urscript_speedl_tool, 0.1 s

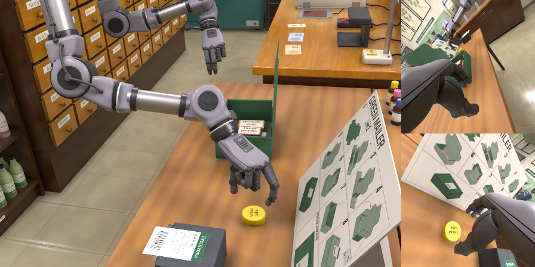R 77 588 754, -3 98 -19, 82 -8 -57, 76, tips 15 2 125, 25 92 126, 5 92 125, -11 40 66, -27 38 60. L 5 545 1417, 9 98 -16, -4 17 99, 50, tips 15 -14 124, 23 -79 125, 5 -79 125, -11 -40 66, -27 -38 60. Base. Camera 1504, -3 49 87, 100 6 0

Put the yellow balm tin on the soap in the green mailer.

speedl(in_tool([0.014, -0.004, 0.069, 0.00, 0.00, 0.00]), a=5) # right
rq_move(54) # right
set_thumb([0.000, 0.000, 0.000]) # right
set_index([0.000, 0.000, 0.000]) # right
set_middle([0.000, 0.000, 0.000]) # right
set_ring([0.000, 0.000, 0.000]) # right
set_little([0.000, 0.000, 0.000]) # right
speedl(in_tool([0.000, 0.000, 0.000, 0.00, 0.00, 0.00]), a=5) # left
rq_move(123) # left
set_thumb([0.000, 0.000, 0.000]) # left
set_index([0.000, 0.000, 0.000]) # left
set_middle([0.000, 0.000, 0.000]) # left
set_ring([0.000, 0.000, 0.000]) # left
set_little([0.000, 0.000, 0.000]) # left
set_base([0.000, 0.000, 0.00])
